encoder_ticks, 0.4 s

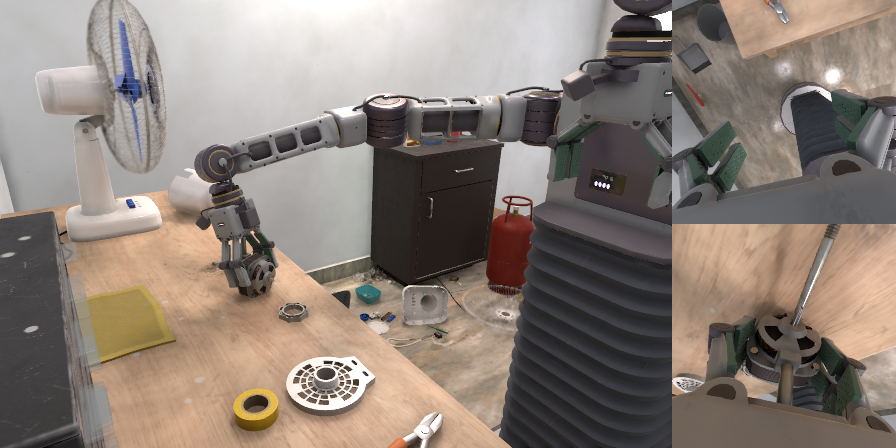R joints 91 38 -104 41 -63 90 61, 701 -401 47, -16 28 -95, -87 -50 0, 79. L joints 120 47 -90 113 -62 101 -110, 437 135 322, -1 0 -100, 0 -100 0, 112. Torso joints 335. Camera 1003 439 490, -48 -80 -36, -86 51 0
3079,2481,863,2516,1336,3074,2741,79,3415,2579,1024,3339,1343,3202,793,112,335

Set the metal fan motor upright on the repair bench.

3100,2495,861,2548,1326,3077,2762,66,3415,2581,1025,3342,1344,3202,794,112,335
